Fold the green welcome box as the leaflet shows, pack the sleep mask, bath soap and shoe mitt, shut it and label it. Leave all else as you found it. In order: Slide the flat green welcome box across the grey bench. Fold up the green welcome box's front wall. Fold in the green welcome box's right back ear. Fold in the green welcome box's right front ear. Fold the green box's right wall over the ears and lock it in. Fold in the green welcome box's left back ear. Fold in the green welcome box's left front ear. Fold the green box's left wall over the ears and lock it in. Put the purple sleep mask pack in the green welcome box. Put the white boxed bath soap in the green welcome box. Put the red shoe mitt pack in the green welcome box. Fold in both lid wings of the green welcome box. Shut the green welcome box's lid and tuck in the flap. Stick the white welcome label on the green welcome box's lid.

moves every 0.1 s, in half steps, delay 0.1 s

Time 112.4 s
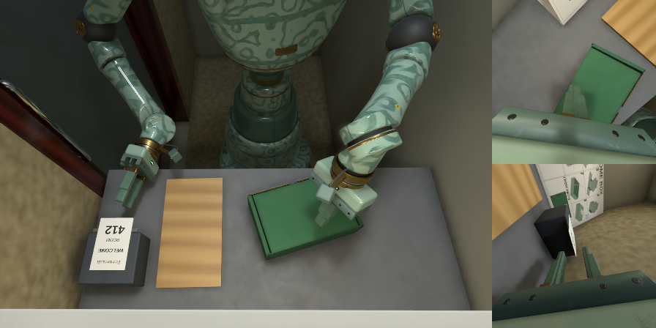C564 R427669307474500403500400500032e406633413 L537656293480591463445520581000e584614376

R499500494
R497500486
R496500476
R495500467
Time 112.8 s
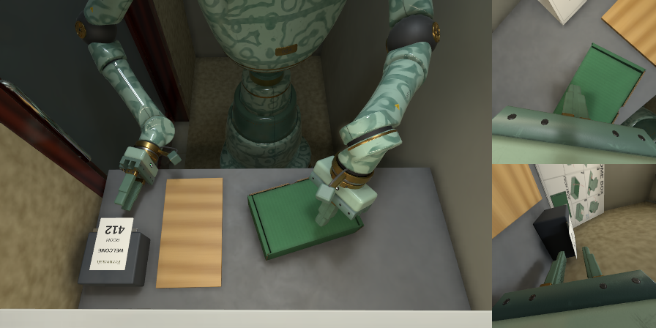C564 R426669305474500403500400500032e406633412 L537656293480591463445520581000e585614376

R493500463e505502470
R493500465e505502470
R494500473e504502478
R497500484e503502486
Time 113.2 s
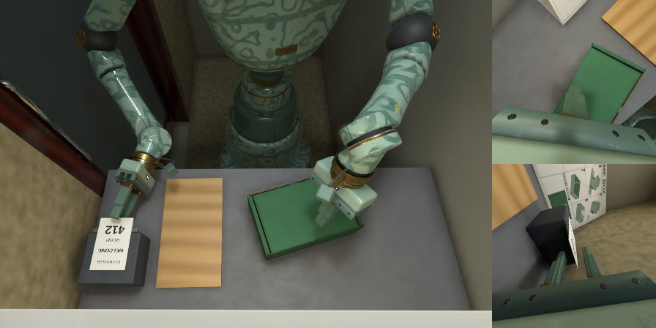C564 R425669297474500403500400500032e407634406 L537656293480591463445520581000e584614376

R499498492
hold
hold
R500498502500500500468
hold
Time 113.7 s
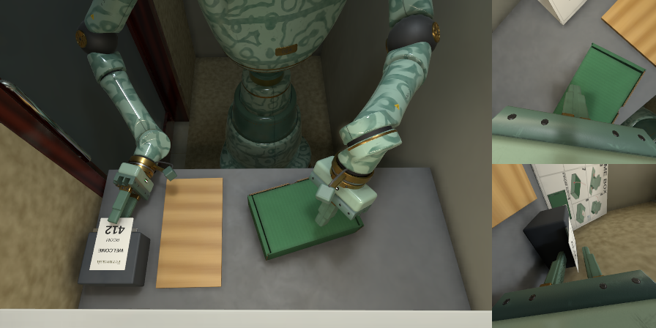C564 R425669295474500403500400500032e408634404 L537656293480591463445520581000e584614376

hold
hold
hold
R502492502
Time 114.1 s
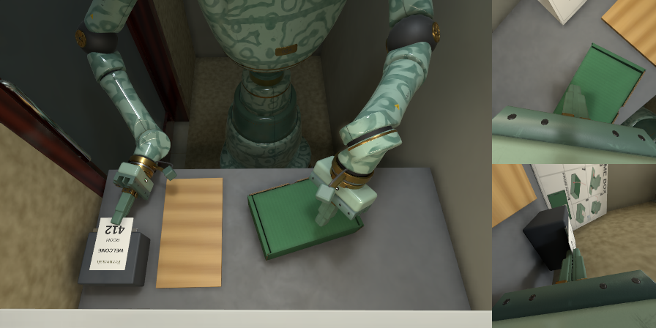C564 R425669295474500403500400500000e408634404 L537656293480591463445520581000e584614376

R502480504
R501466506
R499456506
R500462504
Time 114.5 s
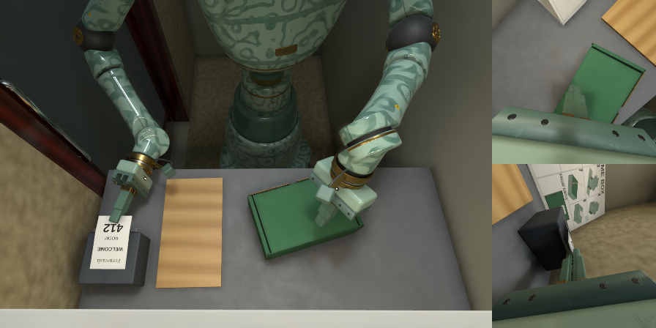C564 R425665296474500403500400500000e406632405 L537656293480591463445520581000e584614376

R500474502
R500486502
hold
hold
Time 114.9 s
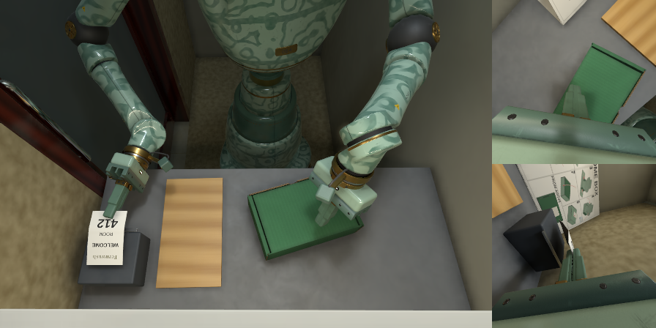C564 R425659297474500403500400500000e403630406 L537656293480591463445520581000e584614376

hold
R520498502 L498500500
R546496506500498500500
R575492511502494500500e520520496 L496500502
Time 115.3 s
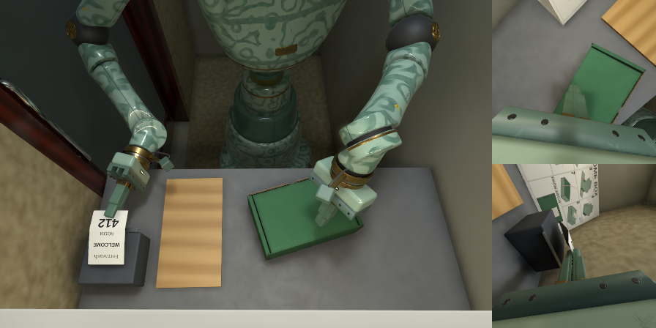C564 R426659297474500403500400500000e404631406 L537656293480591463445520581000e584614376

R601490515502492500500e529526495 L496500504
R613490516502490498500e541536494 L494502501
R615490515502490498500e547538492 L496502502
R615492515502490500500e553538491 L496500502
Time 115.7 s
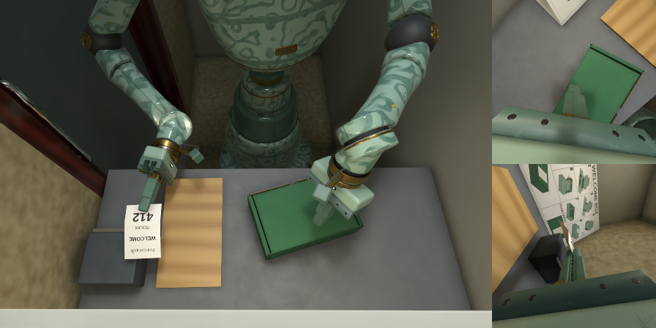C564 R447657300480502402500400498000e411637405 L536656293480591463445520581000e584614376

R617492517500490500500e557538489 L494500501
R615496517502490500500 L494502501
R615498515502488500500 L494500501
R617500515502488498500 L494500501
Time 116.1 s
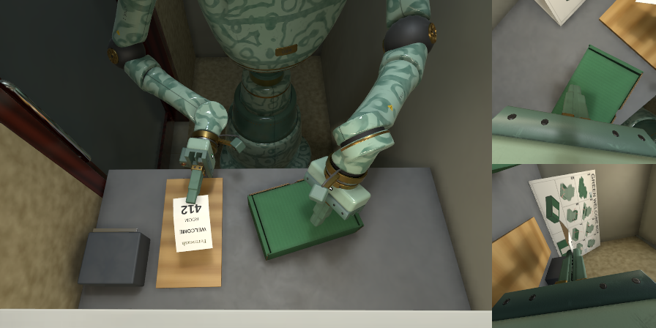C564 R472656304486504401500400496000e424646403 L535657294480591463445520581000e583614376

R617502517502490498500 L494502501
R617504517502490500500e574520485 L492502501502502500500
R615506517502488500500e572516483 L492500501
R615508517502488498500e576512487 L494500501
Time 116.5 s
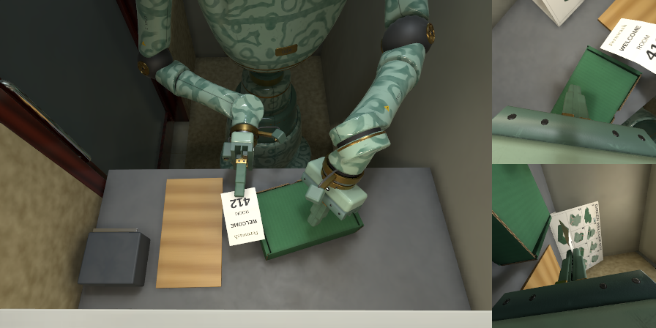C564 R499656307494505400500400495000e441652401 L533657294479591464445520581000e581614375

R607508516502490500500e573508489 L496500502
R583504512502492500500 L496500502
R555504509
R526502504
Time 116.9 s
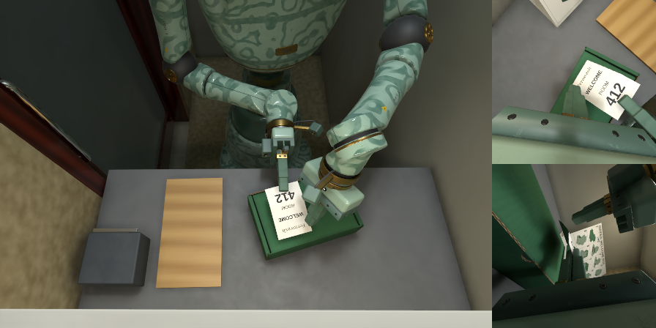C564 R521658310501506400500400494000e456654399 L532657294479591464446520582000e581614375

R506500501500498500500
R500500500
hold
L500500502
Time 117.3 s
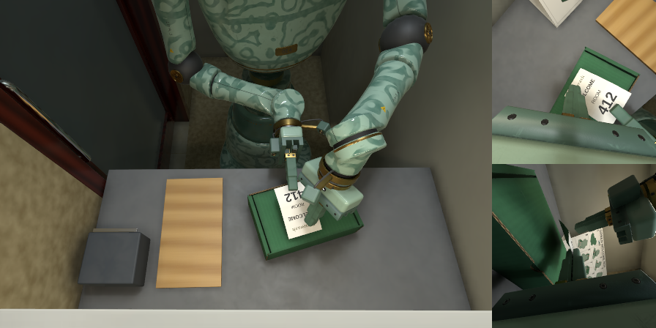C564 R525658311502507400500400493000e459654398 L532658294479591464446520582000e581614375

R500504502 L498506500
R500510502 L496512498
R500518502500498500500 L492520495498500502500
R500522502 L491526493
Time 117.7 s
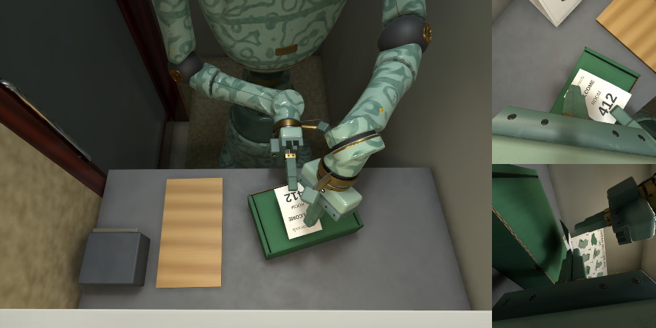C564 R525660311502507400500400493000e459654399 L532659294479591464446520582000e580614375

R498520502 L493524493
R500512502502500500513 L494516495
R500506502 L496512498
L500514500
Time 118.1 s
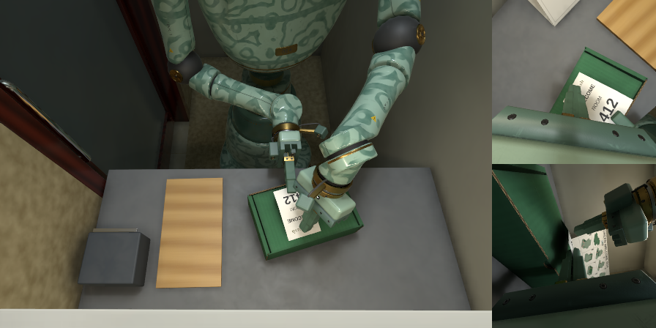C564 R525664311503507400500400493013e459654399 L530664292479591464446520581000e577614375

L500522500
L500528500
L500524500
L500516500
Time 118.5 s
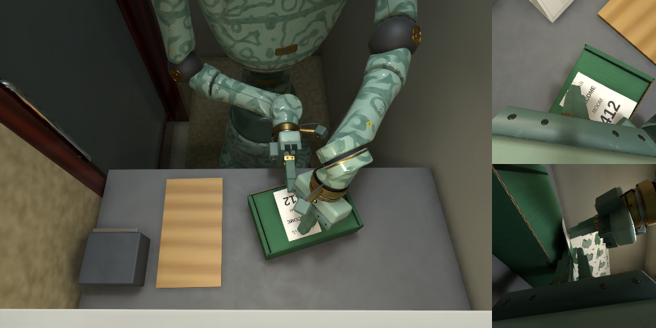C564 R525664311503507400500400493013e459654399 L530669292479591464446520581000e575615376

hold
L500506502
hold
hold
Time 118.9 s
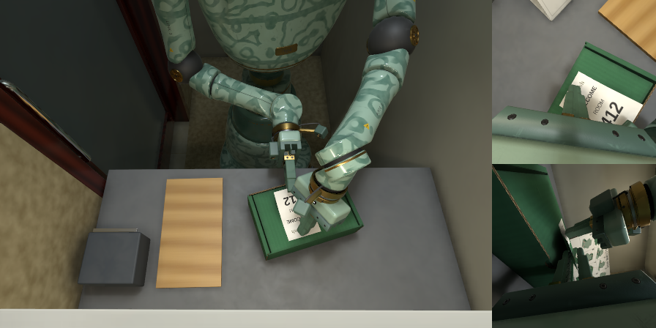C564 R525664311503507400500400493013e459654399 L530670292479590463446520581000e575615376

R499498508
R498496520
R499494534
R496490546498500500514
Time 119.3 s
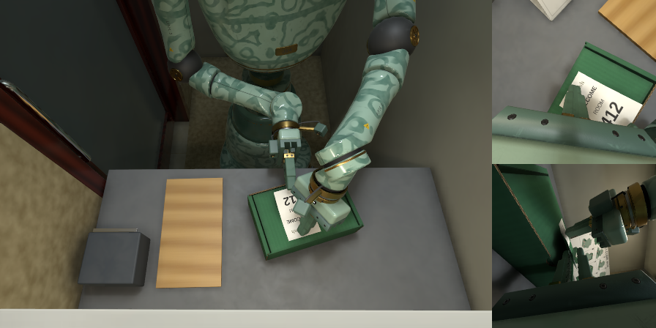C564 R525664314503508400500400492013e458654400 L530670292479590463446520581000e575615376

R477484552
R455478554500500498530 L500504502
R439470553e432494536 L500496504
R433468550500500500508 L499488508
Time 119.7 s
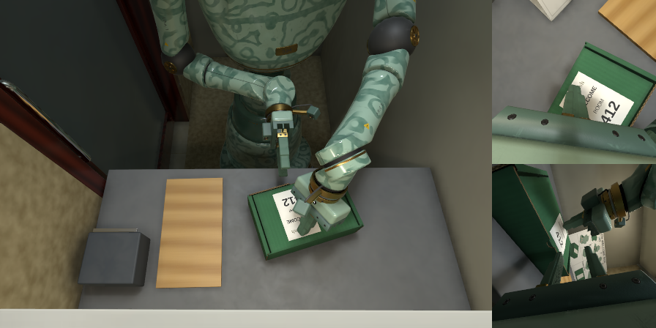C564 R519660325503507400500400493047e451654409 L530670292479590463446520581000e575615376

R444474539 L494480520
R462480525 L491478533
R483490512 L490490539
R496498504 L493504535
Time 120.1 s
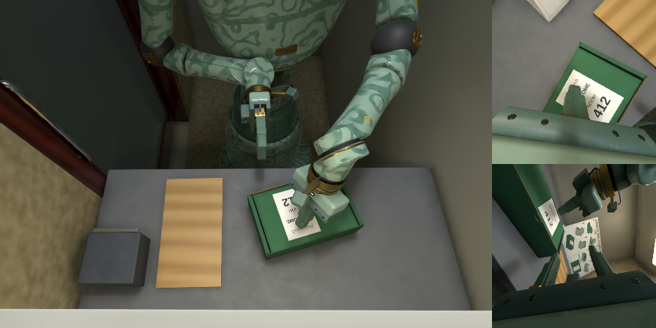C564 R508655333504508400500400492055e438652415 L528667296479590463445520581000e579618378

L494516522
L497522508
L498518502
L500512500
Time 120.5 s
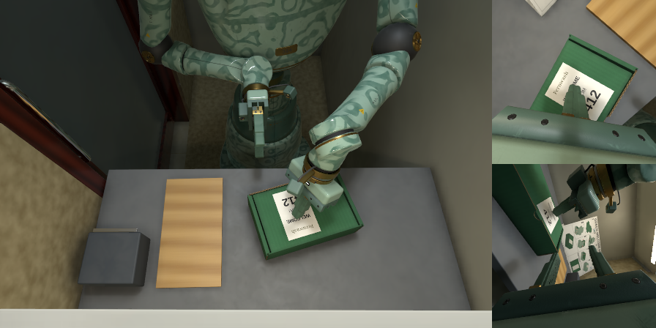C564 R507655334504507400500400493055e438652415 L527670301479591463445520581000e580622380

L500506500
hold
L500496502
L499486508
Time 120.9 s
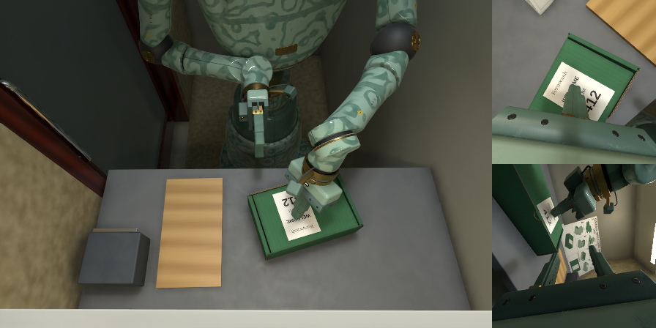C564 R507655334503507400500400493055e438652415 L527671301478590463445520581000e580622381

L494478522
L491478535
L490492539
L489506533
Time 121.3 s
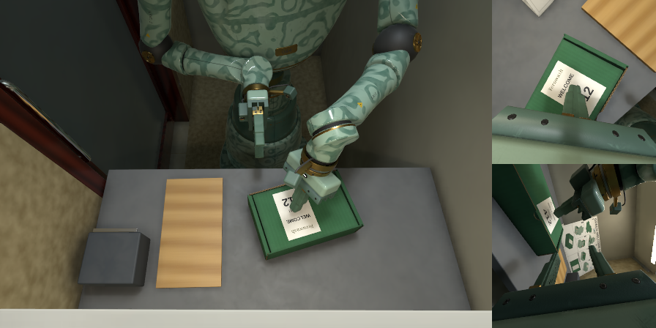C564 R507655334503507400500400493055e438652415 L526667306479590463445520581000e582624382

L492518519
L497522506
L500520502
L500512502
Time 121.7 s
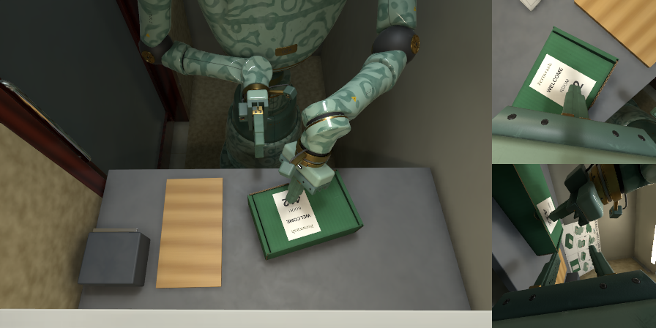C564 R507655334503507400500400493055e438652415 L524670310479590463445520581000e583627385

hold
hold
L500498502e504494496
L502484502502500500510
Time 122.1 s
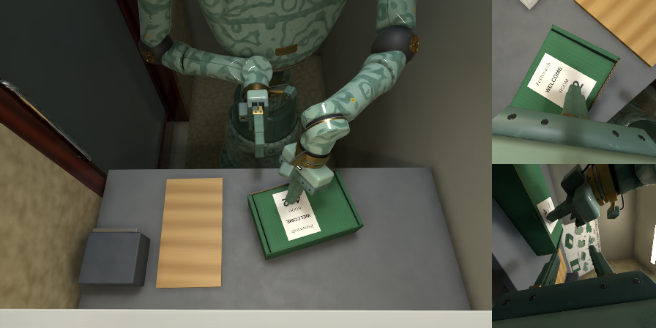C564 R507655334503507400500400493055e438652415 L524671310478590463445520581000e583628385

L504462504500500500507
L509444507500500500513
L527436511
L547434514500500500523
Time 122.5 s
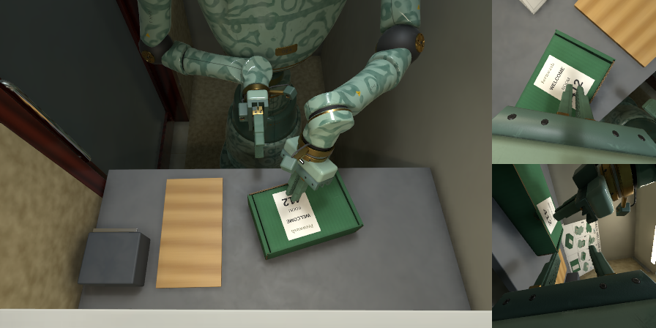C564 R507655334503507400500400493055e438652415 L525664311478590463445520581023e586626384

L559434517
L561436518500500498509
L547450514
L531468511
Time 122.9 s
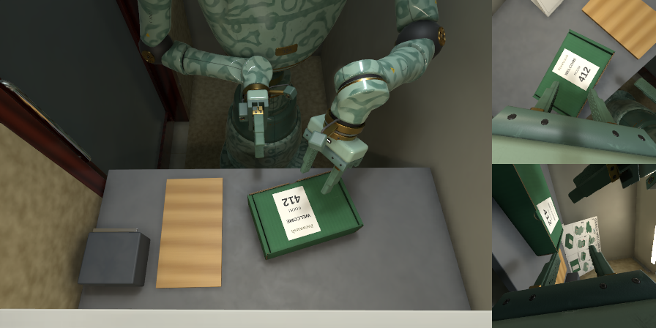C564 R507655334504507400500400493055e438652415 L537649315479590463445521581055e596623384

L516484503
hold
L500500500
hold
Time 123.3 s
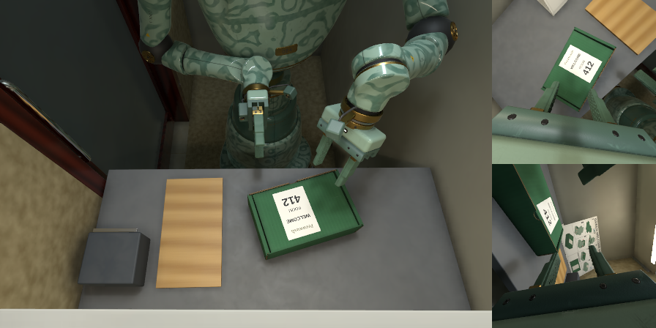C564 R507655334503507400500400493055e438652415 L541645316479591463445520581055e600621384

hold
hold
hold
hold
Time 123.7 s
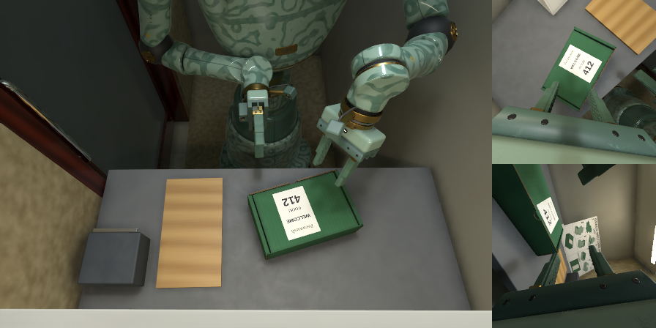C564 R507655334503507400500400493055e438652415 L541645316479591463445520581055e600621384

hold
hold
hold
hold
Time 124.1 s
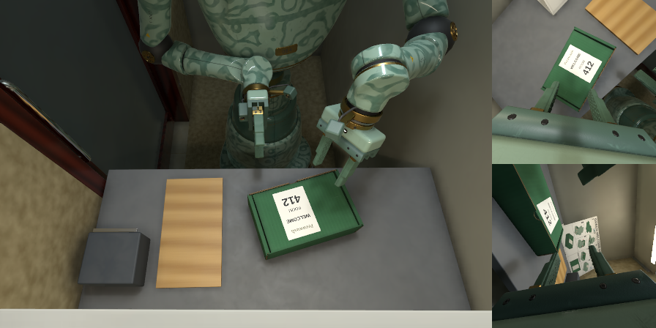C564 R507655334503507400500400493055e438652415 L541645316479591463445520581055e600621384

done
